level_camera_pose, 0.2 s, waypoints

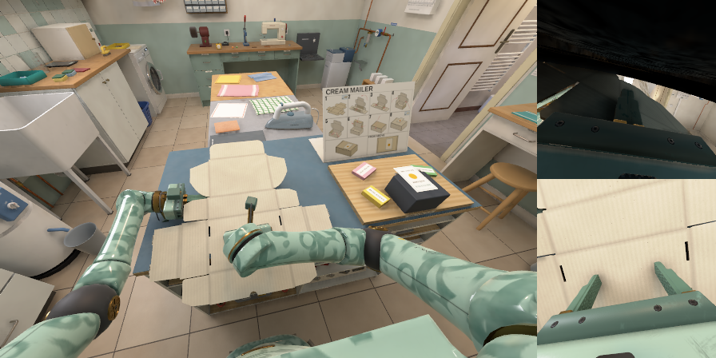R -59 492 260, -11 80 59, 98 -1 21, 93. L -203 478 372, 96 18 21, -22 0 98, 0. Base. Head -12 46. Camera 525, 0 72 70, 100 0 0
R485623315489580559598499521093 L449619343596518521478500598000 B500500500 E500500

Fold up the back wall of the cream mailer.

R485626315488580559598499521094 L449620342596518521479499598000 B500501499 E504501
